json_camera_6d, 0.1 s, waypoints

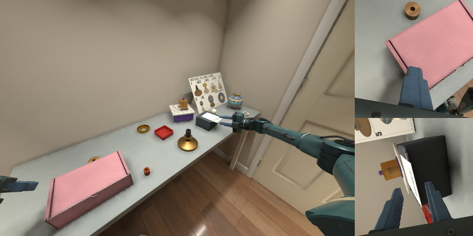R 278 14 740, -71 -14 70, 17 92 35, 34. L -392 180 312, 7 48 88, 99 7 -12, 0. Base. Head -14 31. Camera 479, 0 -86 -52
{"right": {"position": [0.278, 0.014, 0.740], "rotation": [0.688, -0.369, 0.625, 0.172, 0.920, 0.353], "gripper": 0.034}, "left": {"position": [-0.392, 0.180, 0.312], "rotation": [0.120, -0.875, 0.469, 0.990, 0.072, -0.119], "gripper": 0.000}, "base": [0.000, 0.000, 0.000], "head": [-0.248, 0.545]}

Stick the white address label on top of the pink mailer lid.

{"right": {"position": [0.262, 0.008, 0.753], "rotation": [0.689, -0.369, 0.624, 0.174, 0.920, 0.352], "gripper": 0.034}, "left": {"position": [-0.392, 0.180, 0.313], "rotation": [0.126, -0.874, 0.469, 0.989, 0.076, -0.123], "gripper": 0.000}, "base": [0.000, 0.000, -0.001], "head": [-0.248, 0.545]}
